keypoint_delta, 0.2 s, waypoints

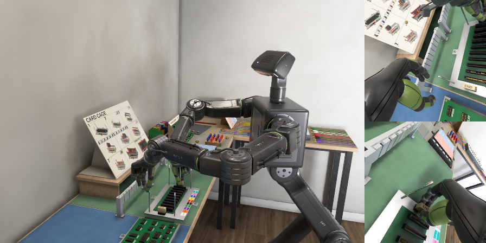R -2 668 1383, 11 99 -3, 25 0 97, 7, tips 15 36 124, 23 57 125, 6 57 124, -10 43 56, -22 42 51. L -137 562 1125, -11 99 -5, 51 1 -86, 40, tips 15 -19 124, 24 -74 125, 6 -74 125, -10 -40 66, -21 -39 59. Base. Camera 702, 0 26 97, 100 -2 0

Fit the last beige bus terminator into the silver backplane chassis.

R501516500503500507500500494t506542476i496479490m499482490r500500500l501499501 L501499500502501496497501504t500500500i500499500m500499500r500500499l500500498 B500500500
